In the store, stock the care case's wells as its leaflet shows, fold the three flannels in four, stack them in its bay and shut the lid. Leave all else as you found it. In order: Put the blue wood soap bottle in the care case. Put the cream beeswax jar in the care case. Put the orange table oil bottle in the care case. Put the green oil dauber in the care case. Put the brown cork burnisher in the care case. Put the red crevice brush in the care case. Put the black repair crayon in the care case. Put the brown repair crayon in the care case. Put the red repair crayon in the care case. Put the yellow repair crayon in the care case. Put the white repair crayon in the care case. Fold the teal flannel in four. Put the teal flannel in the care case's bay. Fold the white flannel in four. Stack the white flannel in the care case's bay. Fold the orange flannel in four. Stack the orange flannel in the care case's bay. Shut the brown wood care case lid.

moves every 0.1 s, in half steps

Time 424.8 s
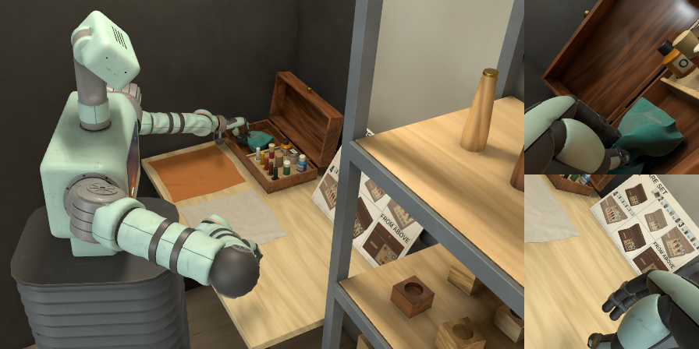C536 R491770523500600500578500563027t513520604i518559605m503559605e489693443 L487790711542586528427550453000t513470605i518458606m504459605e394740651

Lt501499498i499493499m500489500
Lt500512500i500481500m500480500
Lt501516500i501480499m500481500
Lt500516501i501483500
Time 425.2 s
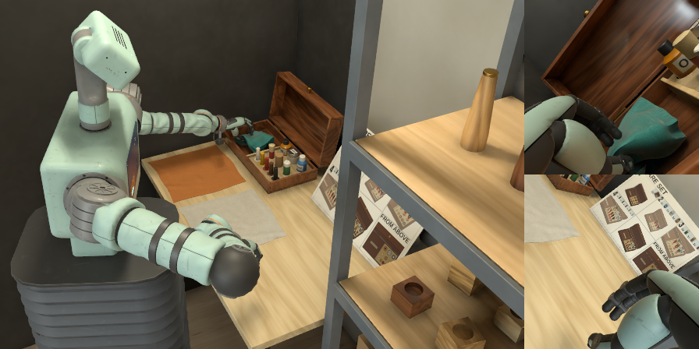C536 R491770523500600500578500563027t513520604i518559605m503559605e489693443 L487790711542586528427550453027t513480604i518441605m503440605e394740651

Lt500507500i500493500m500495500
Li500499500
hold
Li500501500
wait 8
L493490496497500503500
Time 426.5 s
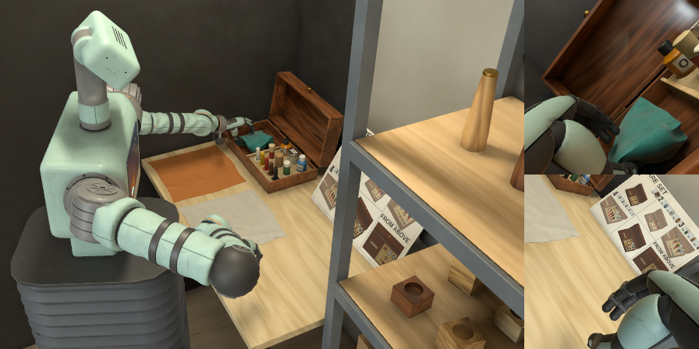C536 R491770523500600500578500563027t513520604i518559605m503559605e489693443 L487790711542586528427550453034t513484604i518437605m503437605e394740651

L488484492493502508500
L482478490492502510500
L479474487492500512500
L480468485491500514500
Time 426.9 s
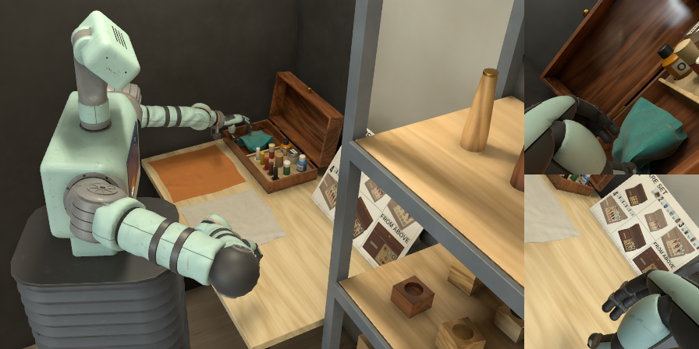C536 R491770523500600500578500563027t513520604i518559605m503559605e489693443 L484787709535591522424542451034t513484604i518437605m503437605e390735654

L482466483491500514500
L483468482491500514500
L485466482491500514500
L486466480491500514500
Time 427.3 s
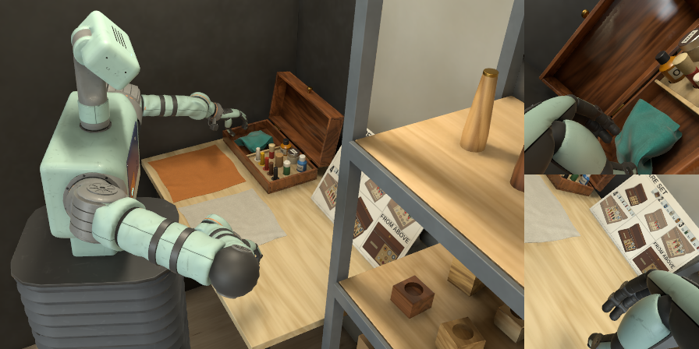C536 R491770523500600500578500563027t513520604i518559605m503559605e489693443 L480780706525595516420530449034t513484604i518437605m503437605e385727657

L486468478492500512500
L489470477493500508500
L489470475496502507500
L492470474496502505500
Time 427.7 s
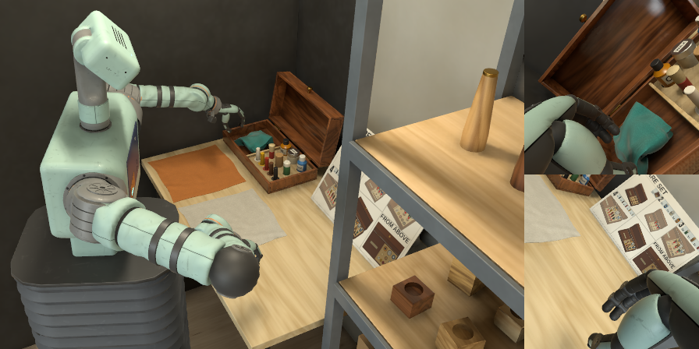C536 R491770523500600500578500563027t513520604i518559605m503559605e489693443 L477774701518598511418521448034t513484604i518437605m503437605e382721660

L493470472496502505500
L493470472496502505500
L492470474498500506500
L492474474498500506500
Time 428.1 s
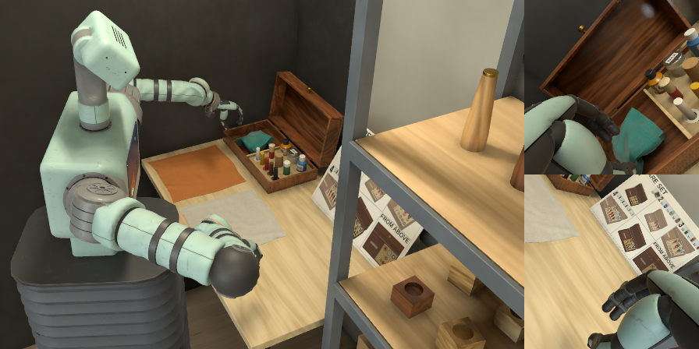C536 R491770523500600500578500563027t513520604i518559605m503559605e489693443 L476769695514599509416517448034t513484604i518437605m503437605e380716661

L495476477497502503500
L495482484497502503500
L496484488
L496490492
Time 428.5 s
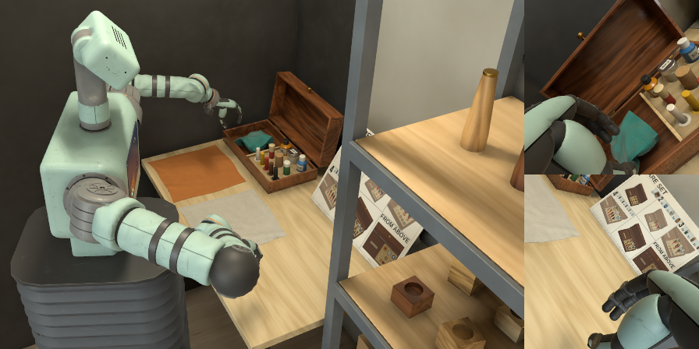C536 R491770523500600500578500563027t513520604i518559605m503559605e489693443 L475765691512599507416514448034t513484604i518437605m503437605e378713661

hold
hold
L508502509t500504500i500496500m500496500e512508502
L517510518499502502500t500509500i500491500m500491500e525506508
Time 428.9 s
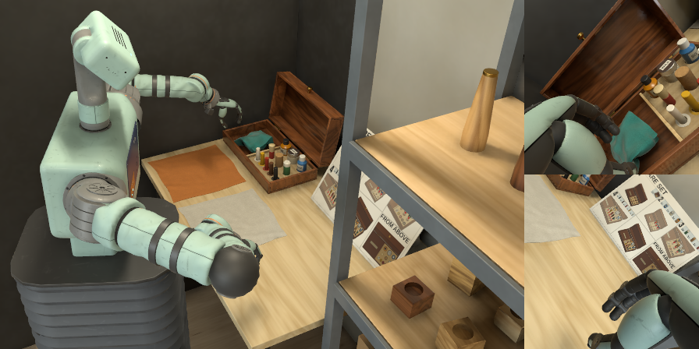C536 R491770523500600500578500563027t513520604i518559605m503559605e489692443 L476765692512599507416514448035t513485604i518437605m503437605e379714661

L525516525t500510500i500490500m500490500e536504512
L529518533499502502500t500508500e542506512
L532518536499504502500
L534520537
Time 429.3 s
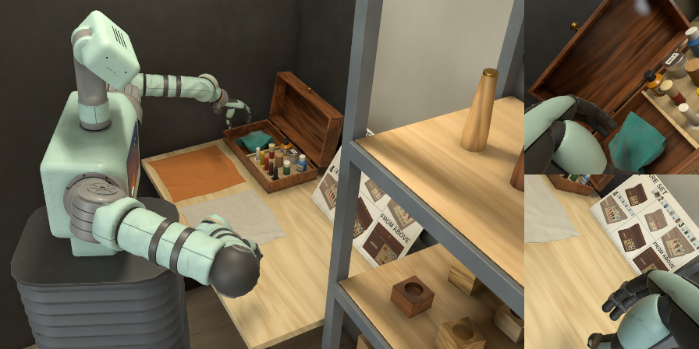C536 R491770523500600500578500563027t513520604i518559605m503559605e489692443 L482770699510599506414511450054t513494604i518427605m503427605e389715664

L536524536499502502500
L535526533499504502500
L536528531500504500500
L535530529500504500500
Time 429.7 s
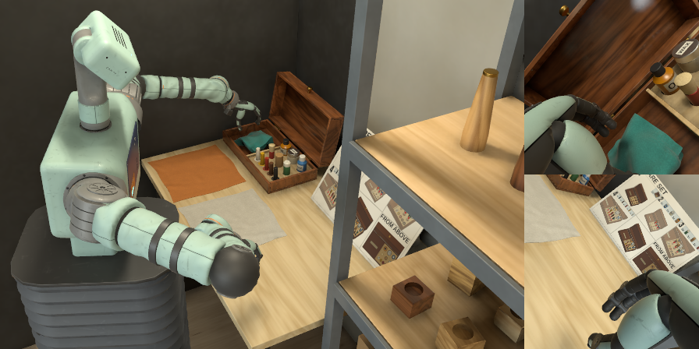C536 R491770523500600500578500563027t513520604i518559605m503559605e489693443 L491777707509599504413510452055t513495604i518427605m503427605e401718665

L530530523499504502500
L527526520
L521520513502502501500
L514514509
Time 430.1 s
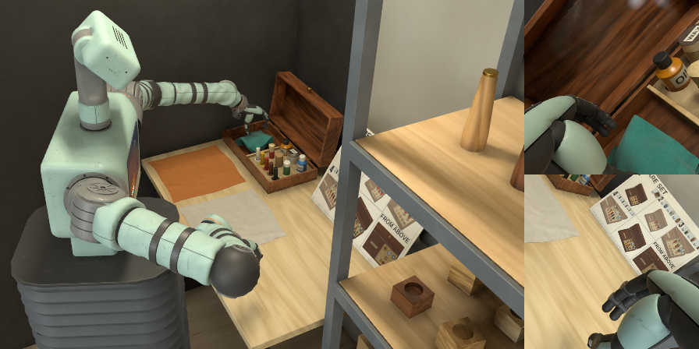C536 R491770523500600500578500563027t513520604i518559605m503559605e489693443 L497784712508600504411509455055t513495604i518427605m503427605e412723664

L506506502
L500498500500500500500
hold
hold
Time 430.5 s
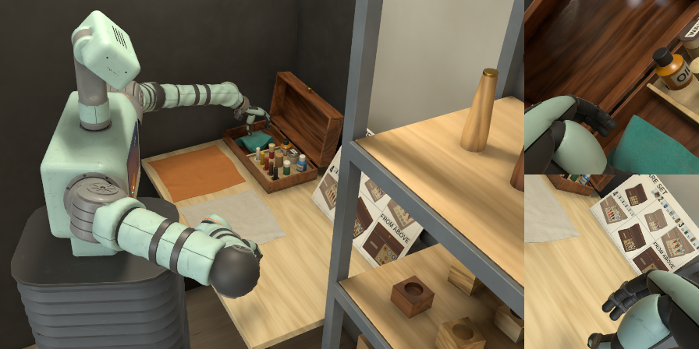C536 R491770523500600500578500563027t513520604i518559605m503559605e489693443 L498785713508600504411509455055t513495604i518427605m503427605e414724663

hold
L497498497
L498502495
L498506495
L497506497
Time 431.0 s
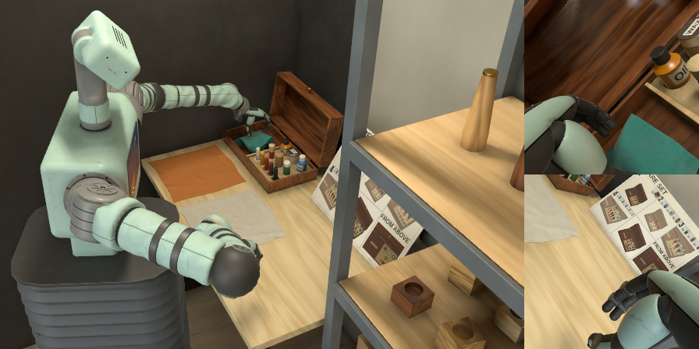C536 R491770523500600500578500563027t513520604i518559605m503559605e489693443 L498786713508600504411509455055t513495604i518427605m503427605e414725663

L495506496
L495508496
L495506496
L495504496
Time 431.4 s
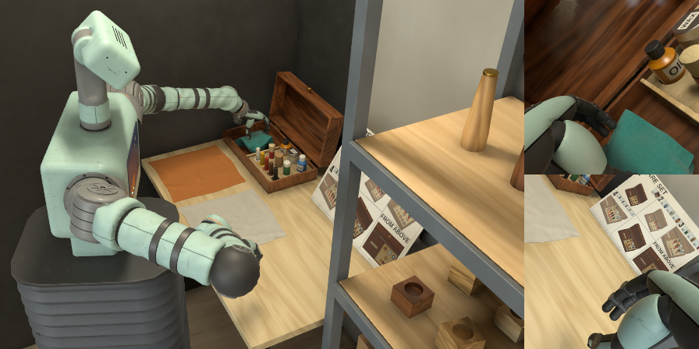C536 R491770523500600500578500563027t513520604i518559605m503559605e489693443 L497789712508600504411509455055t513495604i518427605m503427605e414726662

L494506494
L494506494499500502500
L493506496
L491506495
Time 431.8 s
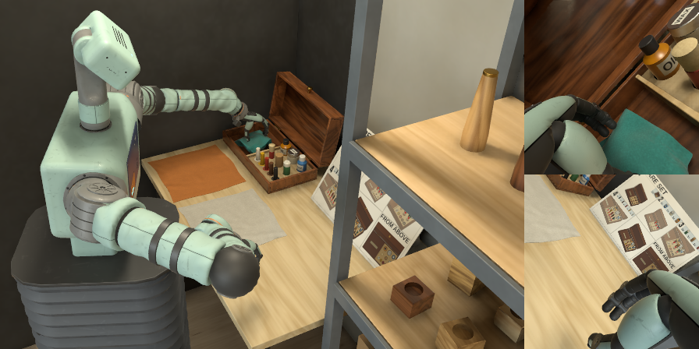C536 R491770523500600500578500563027t513520604i518559605m503559605e489693443 L496791711507600503411508455055t513495604i518427605m503427605e414727662

L491504495
L493504496
L493506496499500502500
L491506495
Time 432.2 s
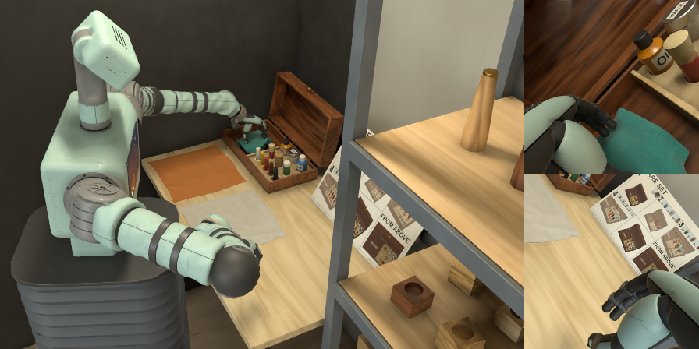C536 R491770523500600500578500563027t513520604i518559605m503559605e489693443 L495793711506600503411507455055t513495604i518427605m503427605e413728661

L493504496
L493504496
L493506496499500502500
L493506496
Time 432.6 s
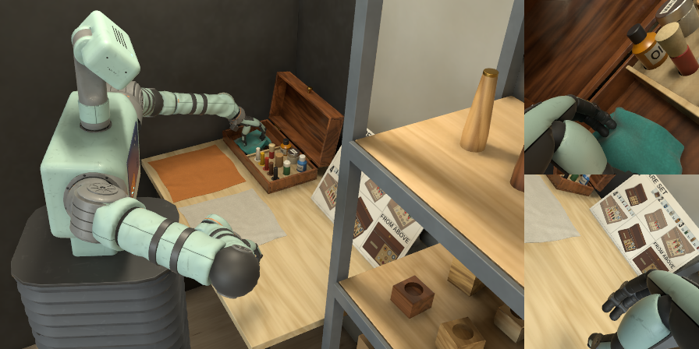C536 R491770523500600500578500563027t513520604i518559605m503559605e489693443 L494795710505600503411506455055t513495604i518427605m503427605e413729661

L495504496
L495502496
L497500497
hold
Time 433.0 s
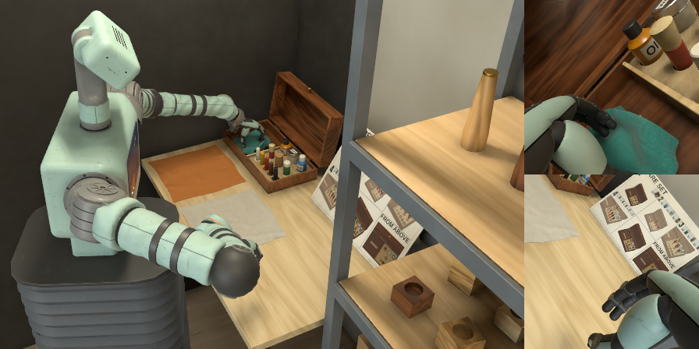C536 R491770523500600500578500563027t513520604i518559605m503559605e489693443 L493797710505600503411506455055t513495604i518427605m503427605e413729660

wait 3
L499498497
hold
L499498497
L499500497
